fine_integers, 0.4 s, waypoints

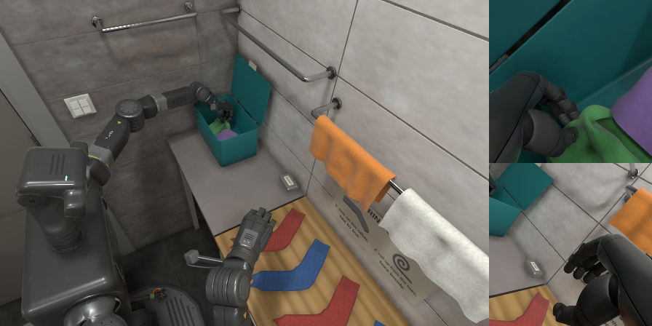R 454 -120 1084, 42 38 -83, 62 55 56, 41, tips 14 19 124, 21 75 125, 4 75 125, -12 75 121, -28 77 109. L 652 540 909, 1 0 -100, -100 -4 -1, 3, tips 9 -39 123, 22 -56 125, 4 -58 125, -13 -53 122, -28 -53 109. Base. Camera 258 -457 1755, 31 61 -73, 90 -44 0
45440,-12028,108416,11392,25524,7861,4091,1438,1880,12431,2146,7464,12520,381,7477,12504,-1241,7529,12132,-2792,7745,10946,65244,54009,90866,-22580,21703,-116,322,898,-3892,12287,2160,-5588,12490,390,-5840,12547,-1282,-5251,12183,-2785,-5345,10926,0,0,0

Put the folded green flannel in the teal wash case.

45453,-12037,108411,11396,25522,7876,4097,1456,1919,12433,2143,7471,12517,384,7484,12500,-1239,7539,12130,-2784,7707,10944,65230,54049,90688,-22571,21694,-245,0,1675,-5626,11644,2057,-4659,12128,415,-5222,12270,-1249,-5276,12165,-2791,-5338,10927,12,3,3
